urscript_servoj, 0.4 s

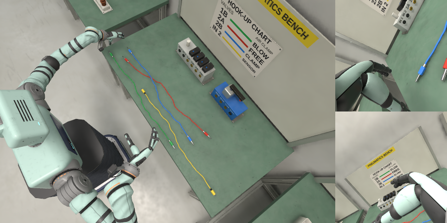R joints 23 80 37 137 -114 69 -82, 382 -228 499, 37 91 -17, 92 -38 -2, 81, tips 13 -10 103, 20 89 104, 5 89 105. L joints 29 55 -2 83 62 -66 13, 597 488 111, 23 23 -95, -97 14 -21, 81, tips 13 10 103, 20 -89 104, 6 -89 105. Torso joints 251. Base. Camera 353 -391 1183, 22 25 -95, 82 -56 4
servoj([0.3981, 1.4034, 0.6441, 2.3951, -1.9898, 1.2072, -1.4377]) # right
rq_move(0) # right
set_thumb([0.013, -0.010, 0.103]) # right
set_index([0.020, 0.089, 0.104]) # right
set_middle([0.005, 0.089, 0.105]) # right
servoj([0.5120, 0.9588, -0.0386, 1.4555, 1.0765, -1.1442, 0.2221]) # left
rq_move(0) # left
set_thumb([0.013, 0.010, 0.103]) # left
set_index([0.020, -0.089, 0.104]) # left
set_middle([0.006, -0.089, 0.105]) # left
set_torso([0.251])
set_base([0.000, 0.000, 0.0000])

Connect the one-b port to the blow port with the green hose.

servoj([0.3997, 1.4046, 0.6454, 2.3944, -1.9880, 1.2080, -1.4378]) # right
set_middle([0.006, 0.089, 0.105]) # right
servoj([0.5574, 0.9208, -0.0590, 1.4296, 1.1136, -1.3631, 0.4199]) # left
set_base([0.000, 0.000, 0.0005])
